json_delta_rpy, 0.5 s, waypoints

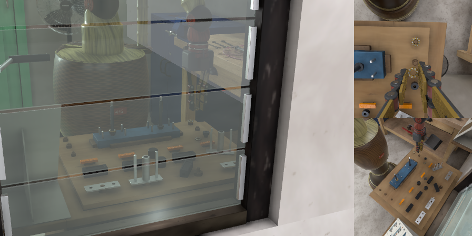R 485 170 109, 1 1 -100, 0 100 1, 20. Base. Camera 1772 -566 596, -83 43 -34, 45 89 2

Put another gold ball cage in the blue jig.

{"arm": {"position": {"x": -1.9, "y": -86.1, "z": 65.2}, "rotation": {"roll": -0.2, "pitch": 0.5, "yaw": 0.0}, "grip": 0.00}, "base": {"forward": 0.1, "left": 0.0, "turn_left": 0.0}}
